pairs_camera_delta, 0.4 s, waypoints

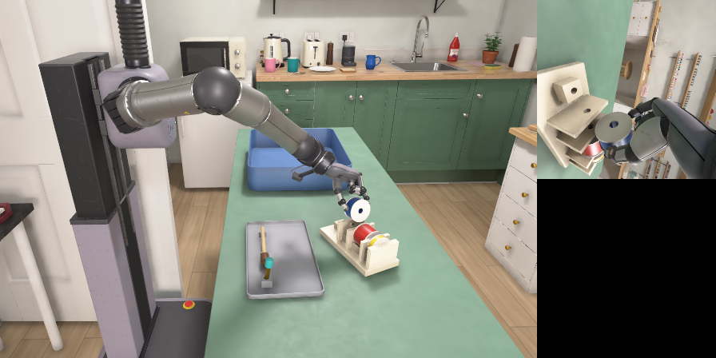R 218 63 941, 29 91 -29, 91 -18 37, 34, tips 12 8 104, 12 71 105, 5 38 52, -9 36 47. Base. Camera 583, -1 -90 -43

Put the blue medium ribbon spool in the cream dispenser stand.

position x=-2 y=+10 z=+8 rotation rx=+1.9 ry=-0.3 rz=+0.8 grip=-15 thumb thumb_x=+1 thumb_y=+16 thumb_z=-2 index index_x=+1 index_y=-16 index_z=-2 middle middle_x=+0 middle_y=+0 middle_z=+0 ring ring_x=+0 ring_y=+0 ring_z=+0 | base forward=+0 left=+0 turn_left=+0.0
